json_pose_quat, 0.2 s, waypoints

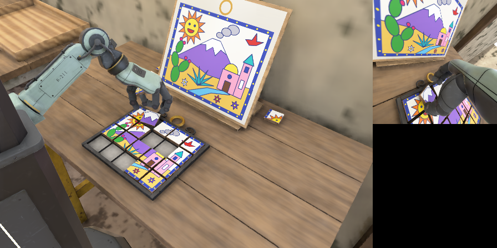R 22 -468 69, 0 -1 -100, -70 -72 0, 64, tips 20 14 149, 31 98 150, 8 98 150, -13 49 80. Base. Camera -623 -89 674, 57 -47 -68, -64 -77 0
{"arm": {"position": [0.022, -0.468, 0.069], "rotation": [0.002, 0.927, -0.375, 0.001], "gripper": 0.064, "thumb": [0.020, 0.014, 0.149], "index": [0.031, 0.098, 0.150], "middle": [0.008, 0.098, 0.150], "ring": [-0.013, 0.049, 0.080]}, "base": [0.000, 0.000, 0.000]}

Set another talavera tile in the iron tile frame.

{"arm": {"position": [0.020, -0.468, 0.065], "rotation": [0.000, 0.926, -0.378, 0.000], "thumb": [0.020, 0.014, 0.148]}}
